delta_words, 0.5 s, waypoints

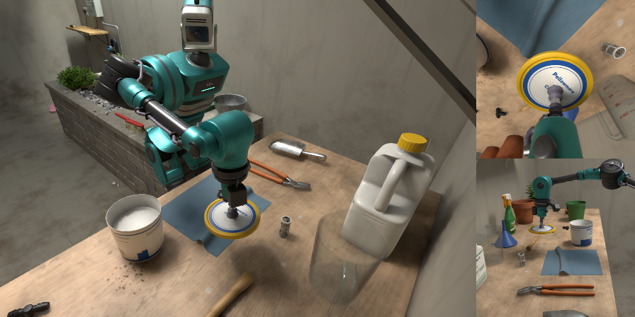R 5 386 383, 6 100 -5, 93 -4 37, 0. Camera 505, 2 54 84, 100 -4 0

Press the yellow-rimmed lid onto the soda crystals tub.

R left 165 up 53 away 10 tipaway 1 tipleft 1
